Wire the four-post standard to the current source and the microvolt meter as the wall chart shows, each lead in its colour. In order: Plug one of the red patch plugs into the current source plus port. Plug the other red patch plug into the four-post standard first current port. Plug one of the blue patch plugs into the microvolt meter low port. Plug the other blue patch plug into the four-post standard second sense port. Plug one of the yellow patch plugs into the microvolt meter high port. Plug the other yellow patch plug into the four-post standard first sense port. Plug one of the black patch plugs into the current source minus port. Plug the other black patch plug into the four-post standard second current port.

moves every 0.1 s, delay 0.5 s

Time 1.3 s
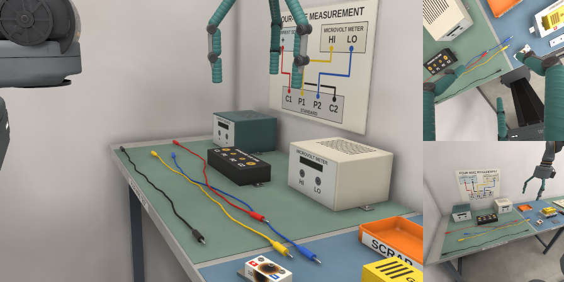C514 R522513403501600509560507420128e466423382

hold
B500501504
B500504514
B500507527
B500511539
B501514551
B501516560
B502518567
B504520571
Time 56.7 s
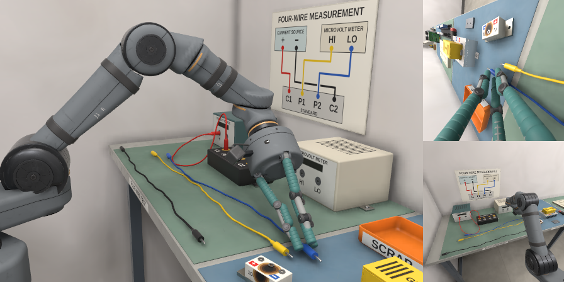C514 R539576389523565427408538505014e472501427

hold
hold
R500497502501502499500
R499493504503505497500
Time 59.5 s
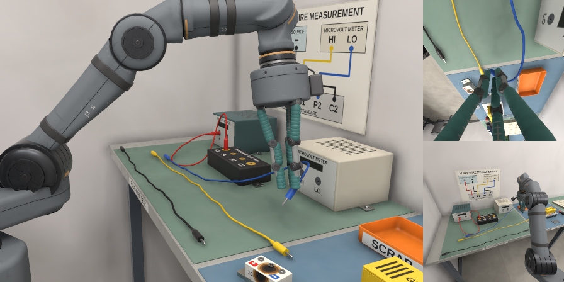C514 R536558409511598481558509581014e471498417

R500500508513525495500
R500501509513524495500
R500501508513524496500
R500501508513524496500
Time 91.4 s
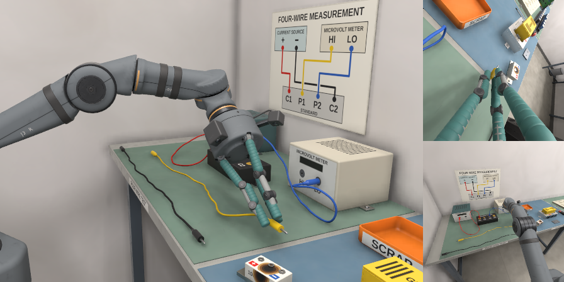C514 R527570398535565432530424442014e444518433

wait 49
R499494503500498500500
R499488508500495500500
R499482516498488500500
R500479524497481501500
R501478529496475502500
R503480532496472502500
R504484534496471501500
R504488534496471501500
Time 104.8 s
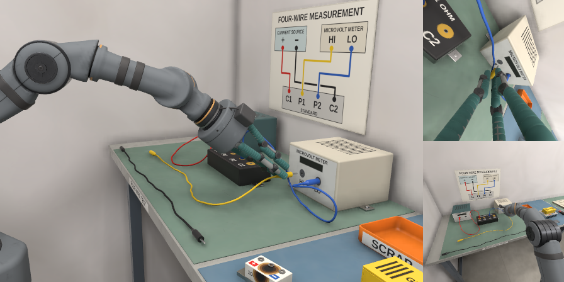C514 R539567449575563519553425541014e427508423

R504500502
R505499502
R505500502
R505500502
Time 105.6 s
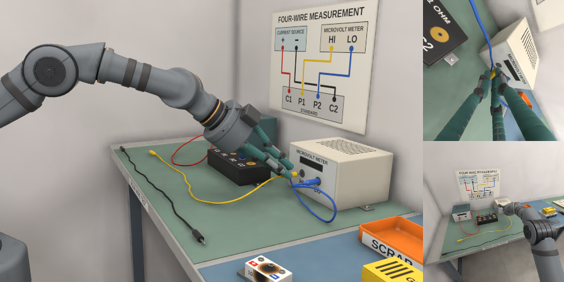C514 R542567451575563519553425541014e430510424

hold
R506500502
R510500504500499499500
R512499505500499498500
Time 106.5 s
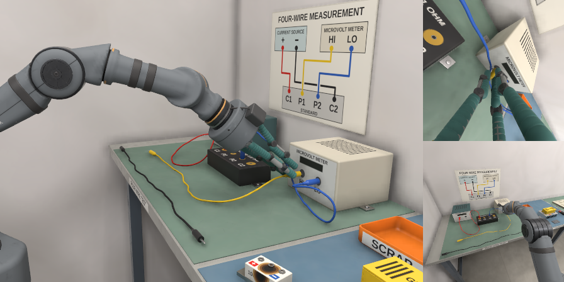C514 R545567452575564519553426541014e433511426

R507499503500500498500
R501500501500500499500
R498500500501500500500
R497500499
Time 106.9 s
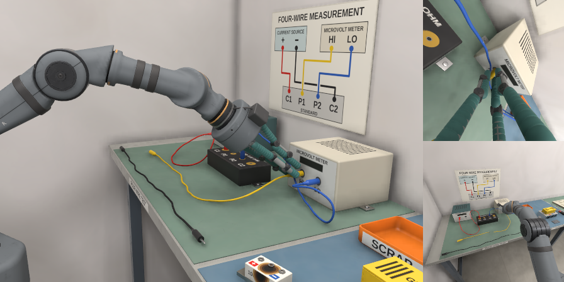C514 R546567453575563519552425541014e434512427

R496500499
hold
hold
hold
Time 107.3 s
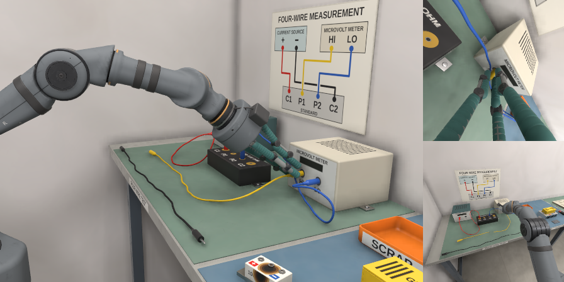C514 R547567453575563519552425541014e434512426

hold
hold
hold
hold
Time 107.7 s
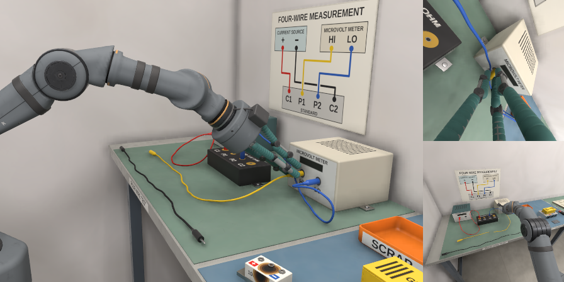C514 R547567453576563519552425541014e433512426

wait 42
R499499500500500500500
hold
hold
hold
R500500500
hold
hold
hold
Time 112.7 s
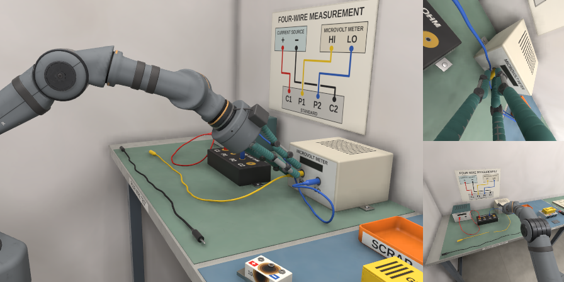C514 R547567453576563519552425541014e434512426

R500500500500500500512
hold
hold
R500500500
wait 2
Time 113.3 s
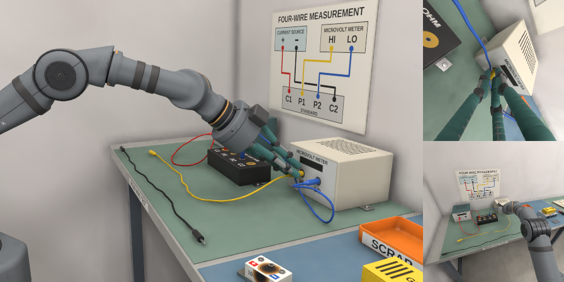C514 R547567453576563519552425541014e434512426

R495495499500500501500
R488487498
R479476500503500502500
R472470504507499504500
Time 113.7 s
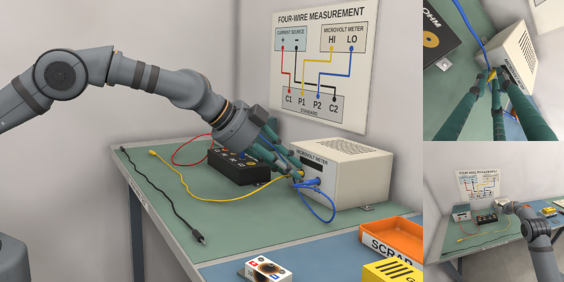C514 R546567453576563519552425541026e434512426

R465469515513497508500
R461473525517496512500
R459479532519495515500
R458486536520495517500e492494495
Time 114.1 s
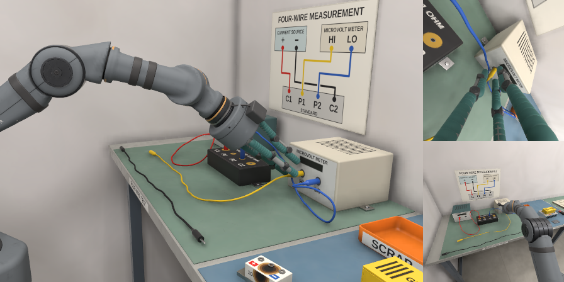C514 R544564452575563519552425541026e431509425

R459491538519495519500e498497499
R459494539517495521500e502498503
R459499540515496523500e506501506
R458503541514496524500
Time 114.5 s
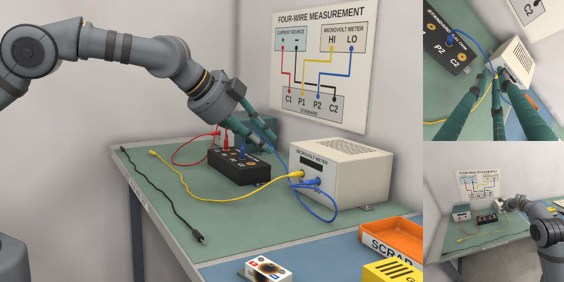C514 R529551458567566533559425529026e422501421

R459507541512496525500
R459510542509495526500
R460513542507495526500
R460516541505496526500
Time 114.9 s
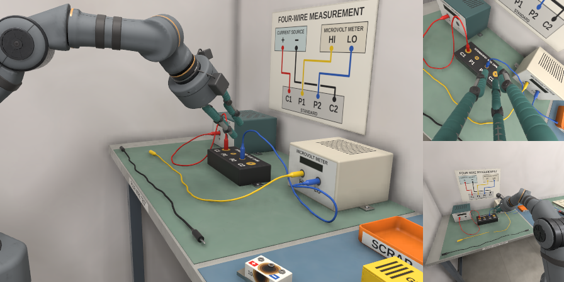C514 R511547474546569556577438514026e420498421

R460519541502496526500e519517523
R461523541500495526500
R462527540498495525500
R464529538497496523500
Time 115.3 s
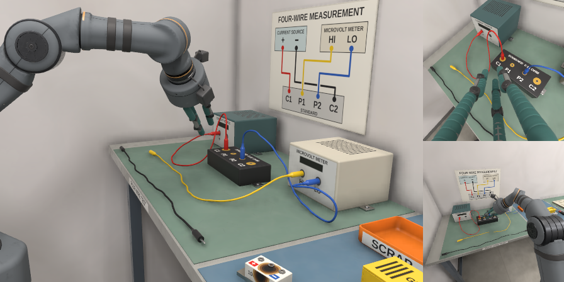C514 R495548490520570569592463510026e424500426

R469529534496496519500
R475528528496497514500
R484522519498498508500
R490514512500499504500
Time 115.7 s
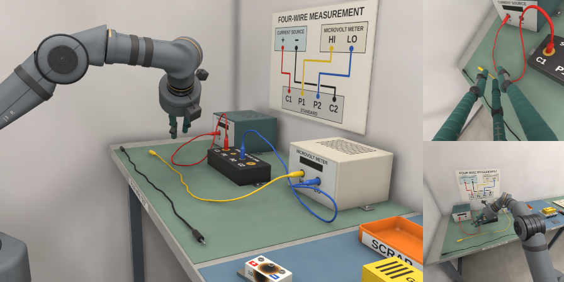C514 R475557511484567572599506516026e432506436

R497506505
hold
R500500499
hold
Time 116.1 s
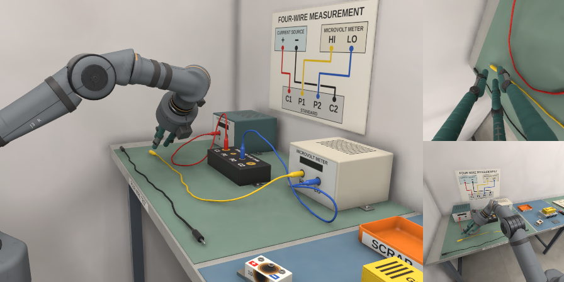C514 R461570526461564566591536520026e439515448

R500500501
R498502503
R496503505499501500500
R495504506e495505503
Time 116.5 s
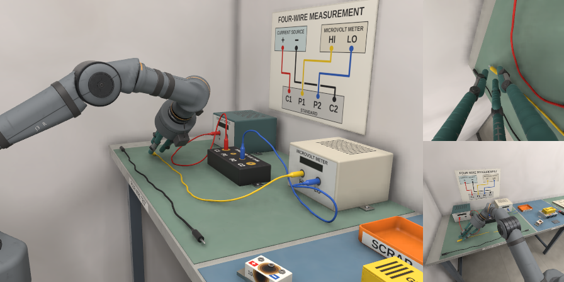C514 R459574529458562566590539521026e440518451

R496504506
R498504505
R498504504500500500496
R498503502
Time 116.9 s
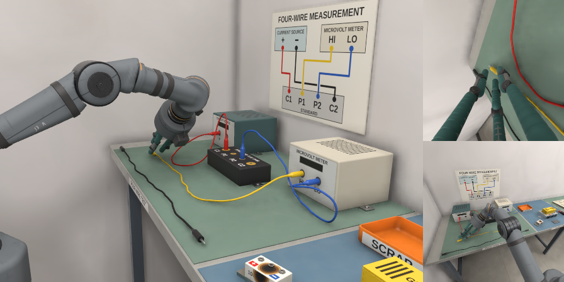C514 R459574529458562566590539521026e440518451

R499503500
R501503499
R501503500500500500478
R501504500
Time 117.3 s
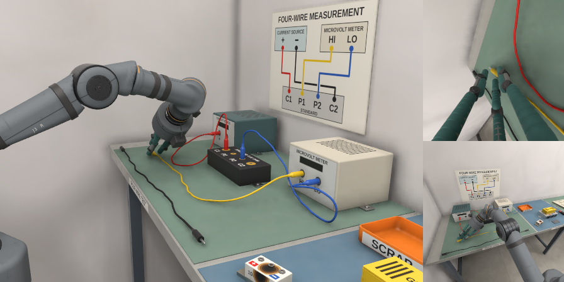C514 R457576532458563566590539520026e438520452

hold
hold
hold
R499501500
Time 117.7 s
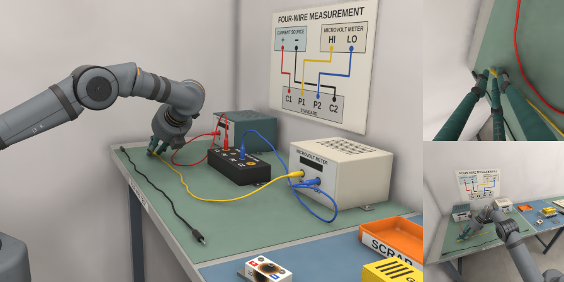C514 R456577532458562566590539520022e438521453

R499499500
R500495499
R501490497
R503486495
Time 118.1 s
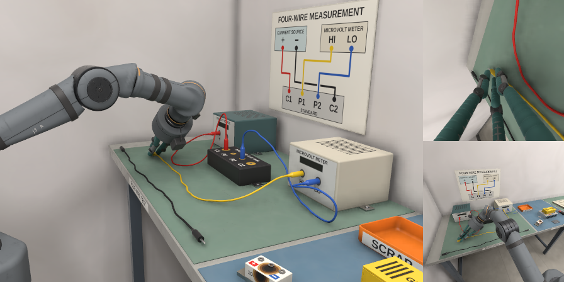C514 R457577532458562566590539520015e438521453

R504484493
R504486494
R504491495
R502496497
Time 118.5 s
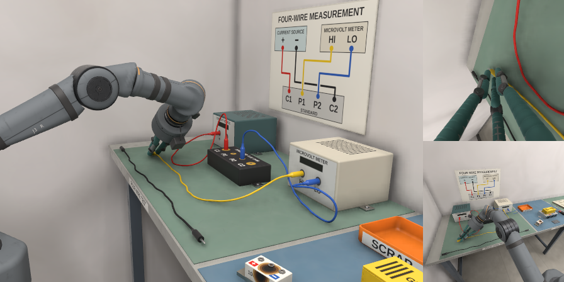C514 R457576532458563566590539520014e438520453

hold
hold
hold
R502493499501500498500
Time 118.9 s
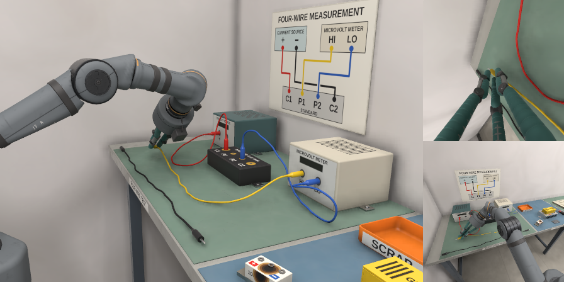C514 R458571530459563566590539520014e438517451

R505485496501499495500
R510475492501497490500
R515467490502496484500
R520461487502494478500
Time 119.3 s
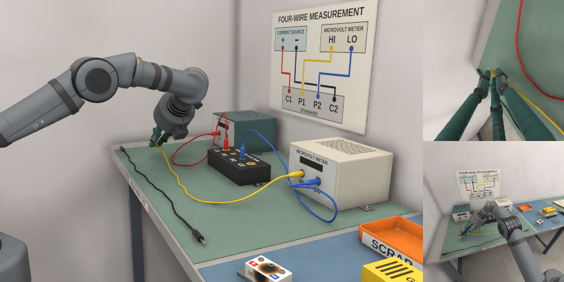C514 R459569529458563566590539520014e439516450

R523460485501492474500e491482492
R526463485500491473500
R526468486499490473500
R527473485498490473500
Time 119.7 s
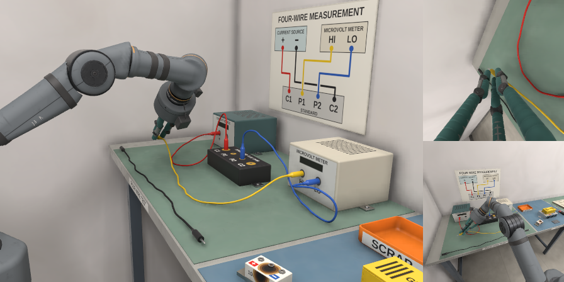C514 R461563527462565566592531522014e438512449

R527477485496489473500
R527481485494489474500
R529485485493489474500
R528489485492488474500
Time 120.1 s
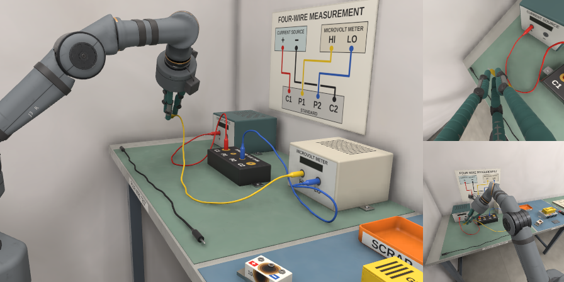C514 R472544520484576564593490535014e434504445

R527494485490488475500
R527499486488488475500
R527504486487489476500
R527510486485489477500e489505503
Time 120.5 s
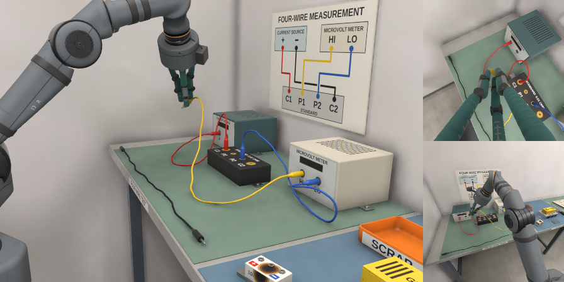C514 R485534513507582557574458552014e433498444

R526516486484489478500e491509505
R525525487483489480500
R522531488483490482500
R517536491486492485500
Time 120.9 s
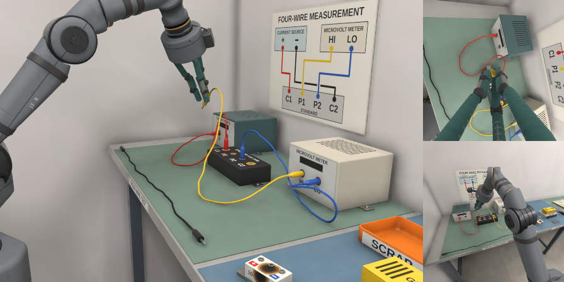C514 R497533507529583547543445571014e431496444

R511537494490495490500
R505530497494498495500
R501520499
R499510500
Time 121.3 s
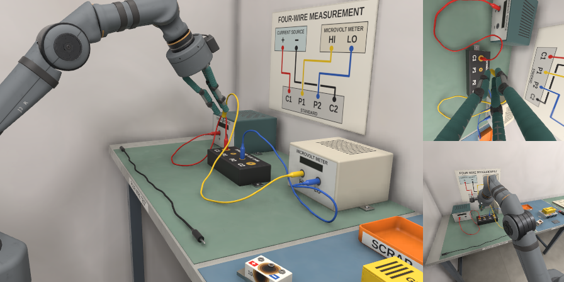C514 R507540501546582535516453587014e427500445

hold
hold
hold
R500501500
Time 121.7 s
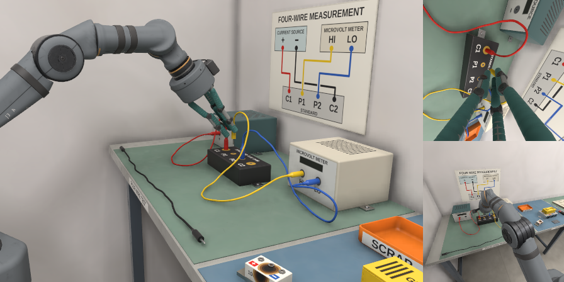C514 R513554499556578527501467594014e423505446

R500502500
R500503499
R500504499
R500505500
R501506500
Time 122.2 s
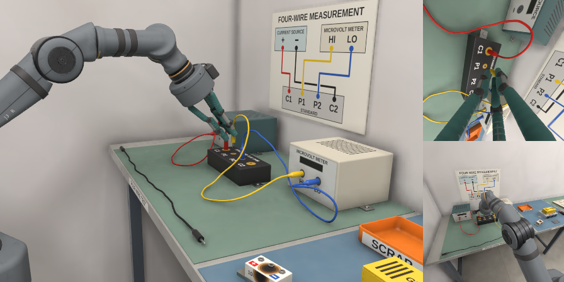C514 R512556498556578527501467594014e423506446

R501506499
R500505499
R499505500
R499505501
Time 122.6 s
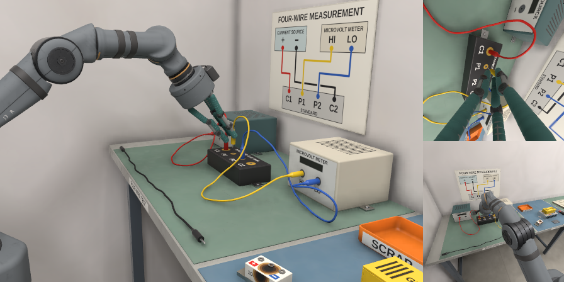C514 R513558498556578527501467594014e423506445

R500505500
hold
hold
hold
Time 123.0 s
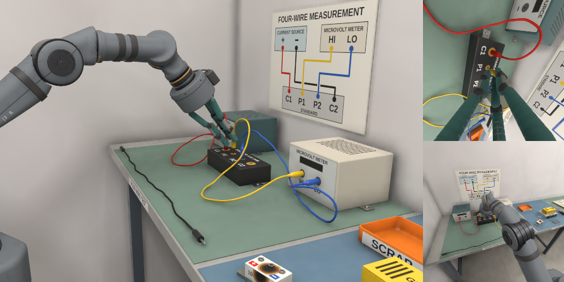C514 R513560498556578527501467594014e423507445

R500507500
R500512501
R500514501499500502500
R499514501499500503500
R499518501499500504500
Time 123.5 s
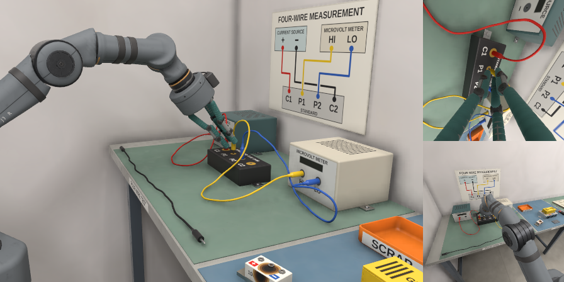C514 R513562498556578527501467594014e422508445

R498517500499500504500
R498521500498501505500
R498523501
R499524501
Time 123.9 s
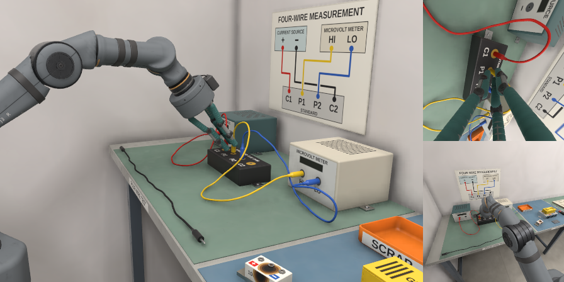C514 R513564498557578527501467594014e422509445

R499521501
R499512500498499504500
R500504500499499502500
R500499500499500500500
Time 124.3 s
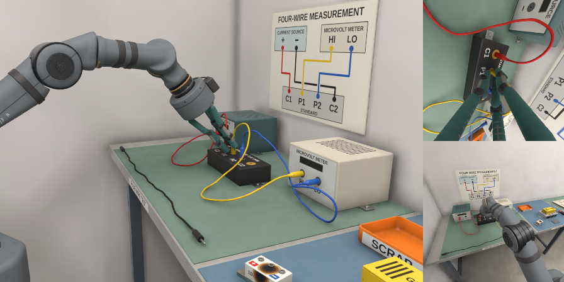C514 R513565498557578527501466594014e423509445

R500495500500500499500
R500494500
hold
hold
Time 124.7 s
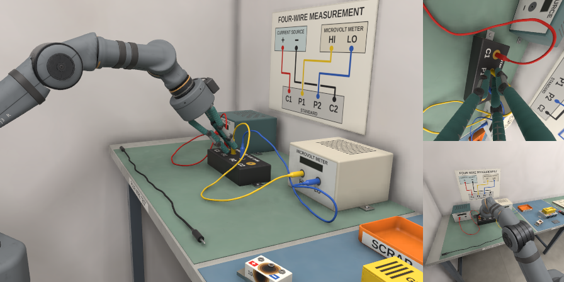C514 R513565498556578527501467594014e423509445

R499499499500500500500
hold
R500500500
hold
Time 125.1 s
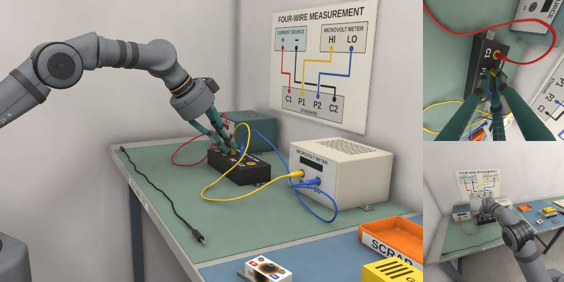C514 R513565498556579527501467594014e422509445

hold
hold
hold
hold
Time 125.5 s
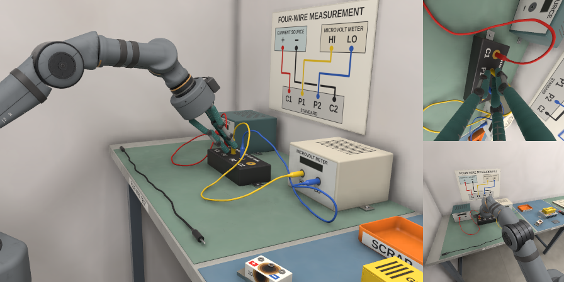C514 R513565498556579527501467594014e423508445

R500500500500500500512
hold
hold
hold
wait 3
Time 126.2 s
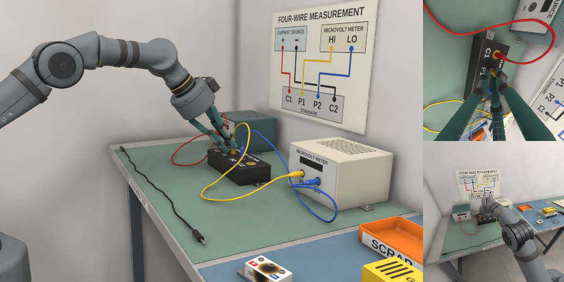C514 R513565498555579526502467595015e423508446

hold
R500501500500500499500
hold
R500502499500500499500
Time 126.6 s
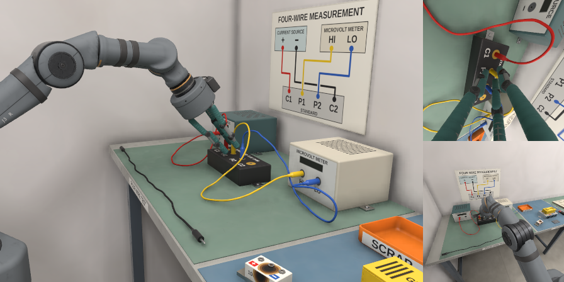C514 R513565498556579526501467594026e423508446

hold
R501501500
hold
R499496499
R494489497
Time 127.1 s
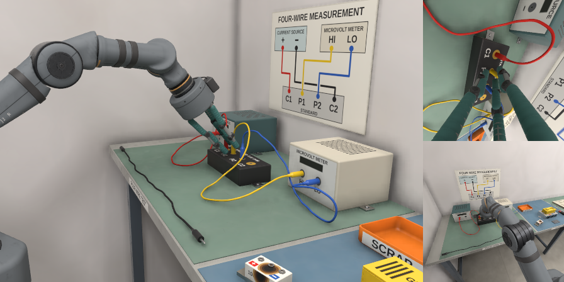C514 R513565498556578526501467594026e422508445

R486477493
R477467489
R466467493502497502500
R456471500504493506500
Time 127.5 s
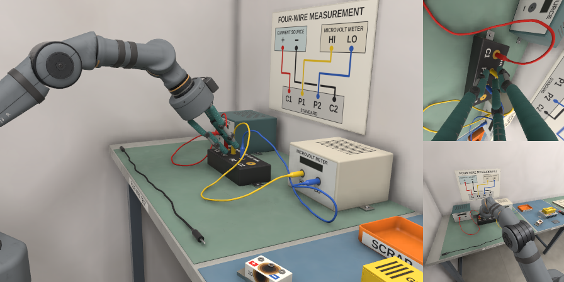C514 R512565498557578527501467594026e422508445

R450483511506489509500
R449499521507485512500
R449510528508484513500e493500493
R451515532509484514500e498505497
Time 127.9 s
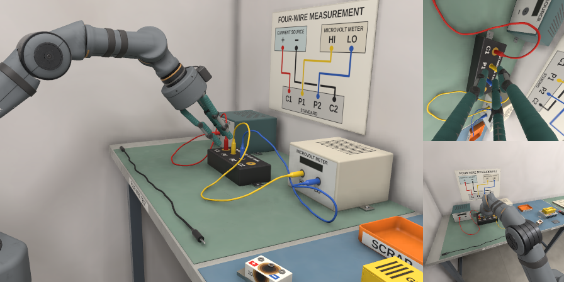C514 R507556495557578527501467594027e416503442

R450517533509483514500e501507500
R452518533509483513500e504510503
R451520534509483513500
R452520535510483513500
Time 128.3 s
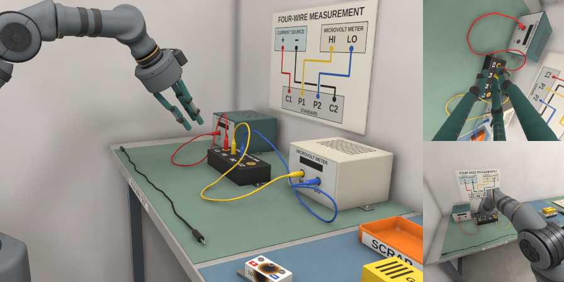C514 R489548498545580539493460591027e407495435

R453522536510484513500
R453523536509484513500
R457524535508485512500
R466524531507488510500e512529521
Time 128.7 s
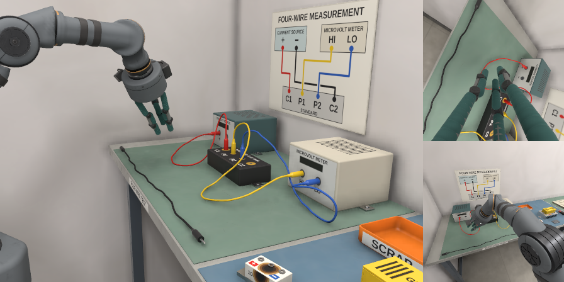C514 R467554511517580557480446582027e406498434

R475521524505492507500
R485516516503496503500
R494509509
hold
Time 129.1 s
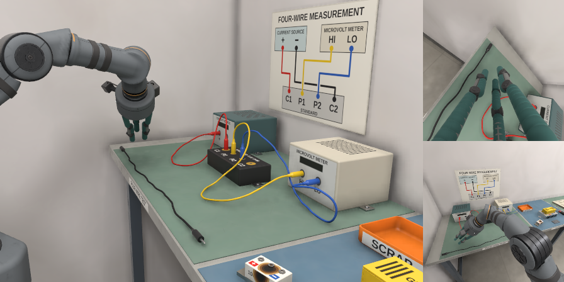C514 R446563526487571569474431567027e410506440

R500501500
hold
hold
hold
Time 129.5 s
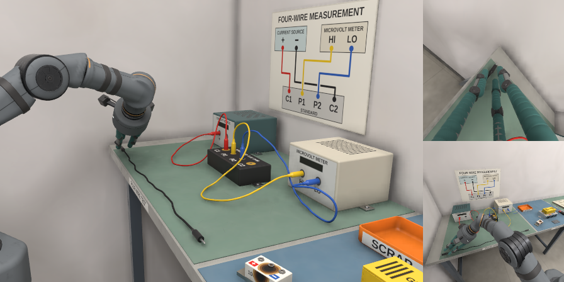C514 R432573539467562571473422556026e413515448

R500500500
R500499500
hold
hold
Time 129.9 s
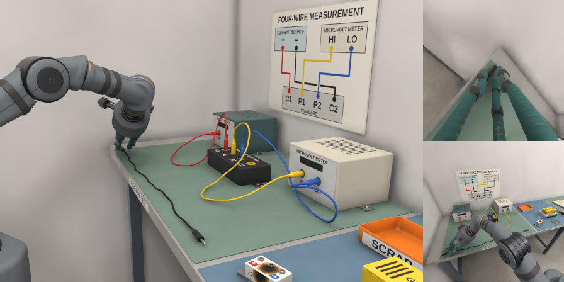C514 R431574540467562571473422556027e413516448

R500501501
R499503505500500501500
R498505509
R497507511
R496506510500499500500
R498505507
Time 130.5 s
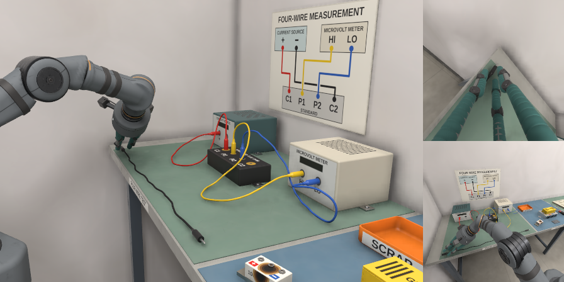C514 R431574540467562571473422556026e413516448

R498504505500500500496
R497506504
R497507504
R497507503
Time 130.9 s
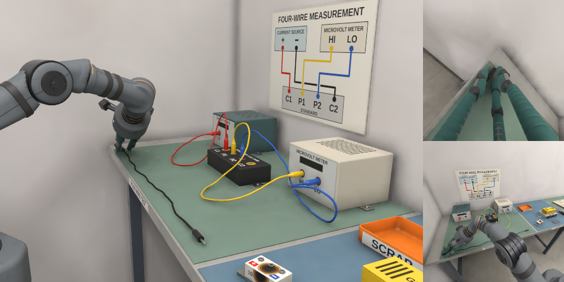C514 R430577544466562571474422556026e414518451

R497508503500499500478
R497509503
hold
hold
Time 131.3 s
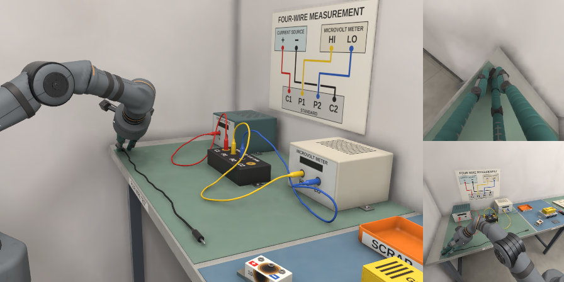C514 R431577545467562571474422556023e414519452

hold
R499506503
R499504502
R499500501
